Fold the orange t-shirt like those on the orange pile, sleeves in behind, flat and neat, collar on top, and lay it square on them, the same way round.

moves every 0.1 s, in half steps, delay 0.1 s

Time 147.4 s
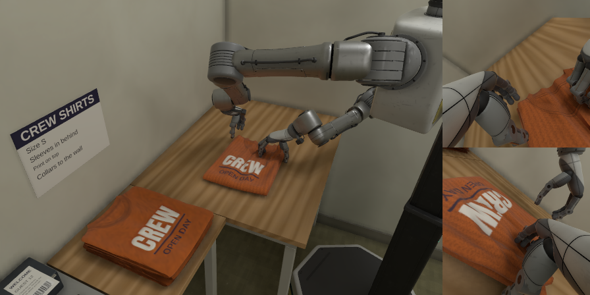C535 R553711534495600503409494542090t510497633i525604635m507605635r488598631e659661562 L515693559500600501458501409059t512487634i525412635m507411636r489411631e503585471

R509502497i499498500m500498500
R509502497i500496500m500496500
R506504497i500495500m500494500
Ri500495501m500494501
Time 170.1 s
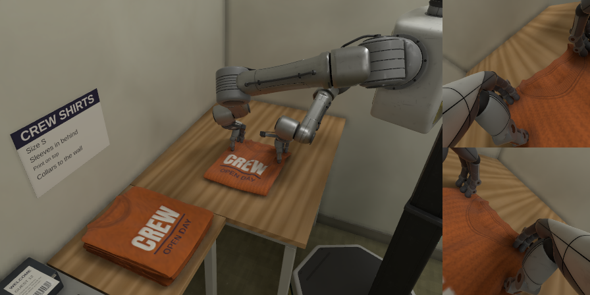C535 R560710538500600500521500598059t512513634i525588635m506588635r488589631e617636568 L515710559500600500458500409059t512487635i525411635m507411635r489411631e508602472

R500504494m500495500 L500502494
R502504493i500495500m500495500r500495500 L499502493t501496500i500505500m500505500r500505500
R502504493t501505500i500495500m500496500r500495500 L500502492t501496500i500505500m500505500r500505500
R500504492i500495500m500496500r500495500 L502504493t501496500i500505500m500505500r500505500
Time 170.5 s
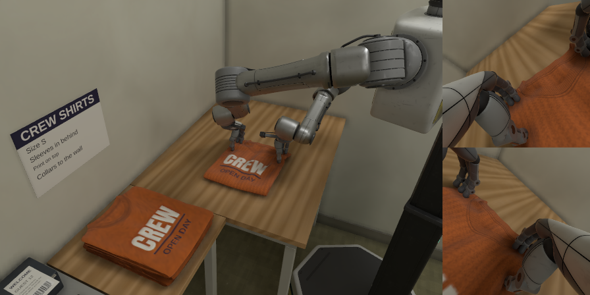C535 R560710537500600500521500598051t513516634i525584635m506584635r488583631e617636567 L515710558500600500458500409050t513483634i525417635m507416635r489417631e507601471

R500504492t501504500i500495500m500496500r500495500 L502504493t501496500i500505500m500505500r500505500
R500504492t501504500i500495500m500496500r500495500 L500502492t501496500i500505500m500505500r500505500
R500504492i500495500m500496500r500495500 L500504492i500505500m500505500r500505500
R500506492t501503501i500495500m500496501r500495500 L502504493t501496500i500505500m500505500r500505500
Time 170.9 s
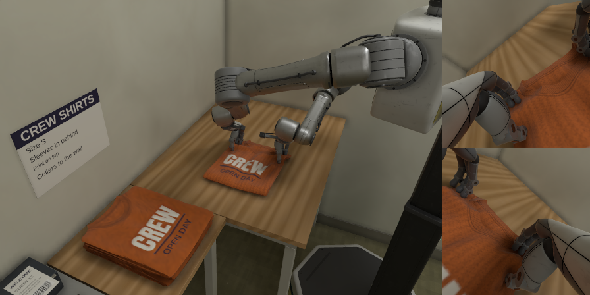C535 R559710536500600500521500598042t514521634i525580635m506579635r488576631e617636566 L514710557500600500458500409043t514480634i525421636m507420635r489424631e507601470

R500506492t500503501i500495500m500496501r500495500 L500504492i500506500m500505500r500505500
R500504492t500503500i500495500m500495500r500495500 L500504492t501496501i500506500m500505500r500505500
Rt501504500i500494500m500494500r500495500 L500504492i500507500m500505500r500505500
R499506493t501504500i500494500m500494500r500495500 L500504492t501496500i500507499m500505500r500505500
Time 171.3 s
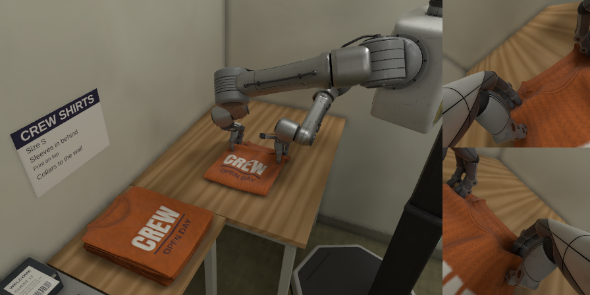C535 R559710535500600500521500598034t514525634i525576636m507575635r489570631e616637565 L514710556500600500458500409035t514477634i525426636m507424636r489430631e507601469

R500504492i500494500m500495500r500495500 L499504490t501494500i500508499m500506500r500505500
R500506492t501504500i500493499m500494499r500495500 L499506490t501494500i500508499m500506500r500505500
R500506492t501504500i500493499m500494499r500495500 L499506490m500506500r500505500
R500504492t501504500i500493499r500494500 L500504489t501494500i499507500m499506500r500506500
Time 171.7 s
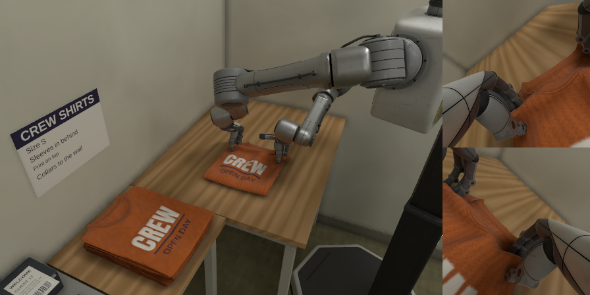C535 R559710533500600500521500598025t515529634i525570636m507570635r489564632e616637564 L513710555500600500458500409027t515473635i526431636m507428636r489437632e506601468

R499504490t501504500m500495500r500494500 L500506489t501493499i499502499m499507499r500506500
R499506490t501504500i500494500m500495500r500494500 L499506490t501493500m500507499r500506500
R502506490t501505500i499499500m500495500r500494499 L499506490t501495500m500503499r500506500
Rt501505500m500494499r500493499 Lt502483495i499513497m500506497r500497500
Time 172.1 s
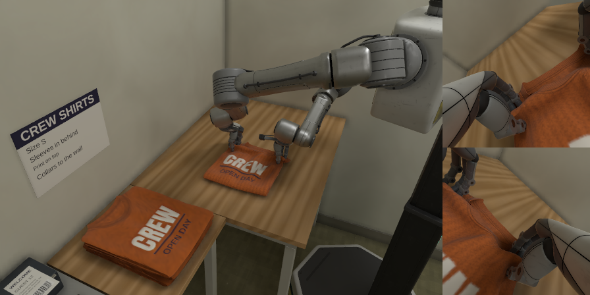C535 R558710532500600500521500598020t515531634i525568636m507567636r488558632e615637563 L513710554500600500458500409022t515469635i525431636m507431636r489444632e506601467

Rt501506500m499493499r500493499 Lt504468487i497523493m499511495r500496500
R502504496t501508498i499493498m499496498r500503499 Lt505458479i496528489m499515494
Rt503524492i498483495m499491496r500504499 L503504497t504465482
Rt505539483i497475491m499487494r500503499 Lt504466482r500501500
